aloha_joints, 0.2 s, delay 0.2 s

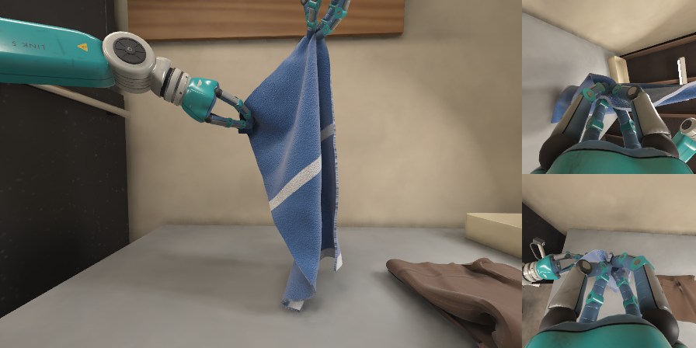R joints 129 54 -77 86 -86 77 17, 542 -100 1289, 70 20 -68, -41 -67 -62, 5, tips 0 -4 120, 13 0 122, 0 14 124, -4 0 127. L joints 89 55 -65 93 -71 28 11, 585 32 1129, 42 -84 -33, 48 -10 87, 1, tips 0 9 124, 8 0 126, 0 -5 127, -7 0 124. Torso joints 378. Base. Head 0 3. Camera 169 0 1038, 100 0 -5, 0 -100 0
[1.546, 0.959, -1.135, 1.626, -1.244, 0.491, 0.186, 0.01, 0.000, 0.009, 0.124, 0.008, 0.000, 0.126, 0.000, -0.005, 0.127, -0.007, 0.000, 0.124, 2.249, 0.940, -1.351, 1.494, -1.504, 1.342, 0.292, 0.04, 0.000, -0.004, 0.120, 0.013, 0.000, 0.122, 0.000, 0.014, 0.124, -0.004, 0.000, 0.127, 0.378, 0.000, 0.000, 0.000, 0.000, 0.050]

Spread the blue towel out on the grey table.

[1.701, 0.988, -1.184, 1.579, -1.322, 0.633, 0.204, 0.00, 0.000, -0.018, 0.103, -0.030, 0.000, 0.090, 0.000, 0.038, 0.090, 0.030, 0.000, 0.091, 2.232, 0.951, -1.346, 1.465, -1.531, 1.304, 0.240, 0.00, 0.000, 0.015, 0.106, -0.017, 0.000, 0.099, 0.000, -0.024, 0.094, 0.037, 0.000, 0.090, 0.378, 0.000, 0.000, 0.000, 0.000, 0.051]
